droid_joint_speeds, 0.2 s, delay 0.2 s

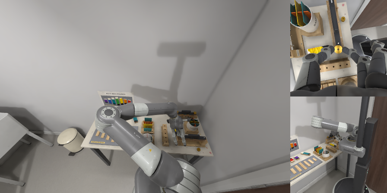R joints -55 72 -82 135 46 60 121, 373 -191 183, -18 -42 -89, -92 40 0, 23, tips 0 -25 176, 30 102 173, 0 21 178, -30 101 173. Torso joints 867. Base. Camera 23 146 923, 73 -10 -67, -13 -99 0

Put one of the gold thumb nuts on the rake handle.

[0.07, 0.00, 0.03, 0.00, 0.06, -0.05, -0.06, 0.95, 0.000, 0.000, 0.000, 0.000, 0.006, -0.004, 0.000, 0.000, 0.000, 0.000, 0.006, -0.001, 0.000, 0.000, 0.000, 0.00]
